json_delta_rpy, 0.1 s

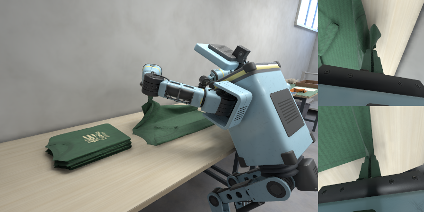R 581 -211 71, 26 0 -97, 97 0 26, 4. L 606 272 163, 18 0 -98, 97 -14 18, 3. Base. Camera -356 982 484, 74 -61 -29, -63 -78 2

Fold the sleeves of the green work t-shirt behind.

{"right": {"position": {"x": -4.0, "y": -0.1, "z": -0.2}, "rotation": {"roll": 0.1, "pitch": -1.2, "yaw": 0.0}, "grip": 0.02}, "left": {"position": {"x": -13.1, "y": -0.5, "z": 0.0}, "rotation": {"roll": -0.5, "pitch": -0.9, "yaw": 1.8}}}
